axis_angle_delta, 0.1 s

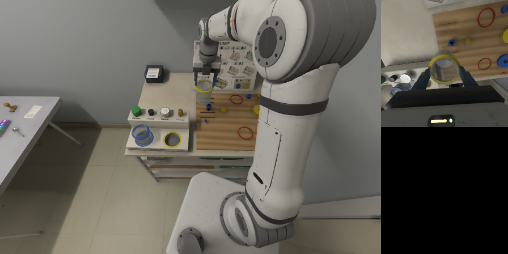R 514 295 262, 0 0 -100, 27 -96 0, 71. Base. Head 20 57. Camera -11 174 717, 51 19 -84, 35 -94 0

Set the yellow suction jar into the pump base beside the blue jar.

position: -4.7 2.0 1.3; rotation: -0.30 0.95 -0.06 0.5; gripper: 6.1
